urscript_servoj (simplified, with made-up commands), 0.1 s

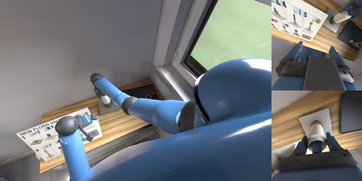R joints -18 37 53 0 -90 -144, 617 -38 174, 0 0 -100, -30 -95 0, 64. L joints -17 -6 137 0 -111 24, 403 115 308, 33 -10 -94, 9 -99 14, 94. Torso joints 836. Base. Camera 92 -35 949, 48 -27 -83, -50 -87 0
right: servoj([-0.3175, 0.6480, 0.9286, 0.0033, -1.5785, -2.5156])
right: rq_move(82)
left: servoj([-0.3023, -0.1059, 2.3995, -0.0015, -1.9424, 0.4162])
left: rq_move(0)
set_torso([0.836])
set_base([0.000, 0.000, 0.0000])

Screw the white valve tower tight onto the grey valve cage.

right: servoj([-0.3175, 0.6477, 0.9292, 0.0033, -1.5787, -2.5147])
right: rq_move(110)
set_base([0.000, 0.000, 0.0002])
